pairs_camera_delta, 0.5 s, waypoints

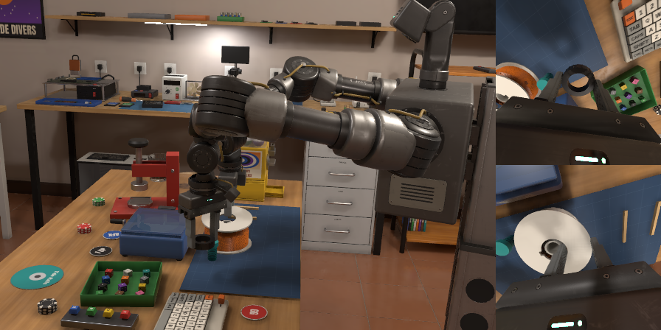R -52 119 1501, -2 91 41, 10 -40 91, 45. L -108 176 1272, -4 96 29, -73 17 -66, 57. Camera 643, 3 -96 -29

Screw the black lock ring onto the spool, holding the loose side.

R: position x=+0 y=+6 z=+1 rotation rx=-0.5 ry=-0.1 rz=-0.1 grip=-10 | L: position x=+0 y=+0 z=+0 grip=-11
